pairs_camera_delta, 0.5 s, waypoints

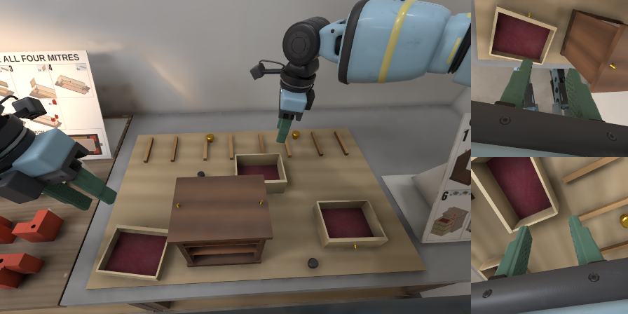R 115 -65 540, -8 70 71, 16 -70 70, 45. L -225 67 345, 34 60 73, 94 -25 -23, 40. Base. Head -3 50. Camera 519, 0 -64 -77

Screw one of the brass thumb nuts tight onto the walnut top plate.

R: position x=+84 y=-48 z=+98 rotation rx=+4.7 ry=-20.5 rz=-29.3 | L: position x=+0 y=-1 z=-1 rotation rx=+0.1 ry=+0.0 rz=+0.0 | head pan=-0.1 tilt=+0.0
